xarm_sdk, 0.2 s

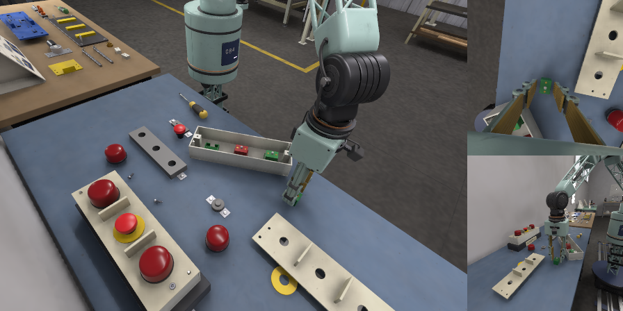R 866 -477 46, -1 0 -100, 8 -100 0, 48. Base. Camera 968 -883 569, -43 52 -74, 71 70 8
arm.set_servo_cartesian([866.2, -476.7, 45.5, -179.8, 0.3, 4.4])
arm.set_gripper_position(232)
base.move(0.0, 0.0, 0.0)

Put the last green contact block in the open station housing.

arm.set_servo_cartesian([866.4, -477.0, 40.5, -179.9, 0.1, 4.4])
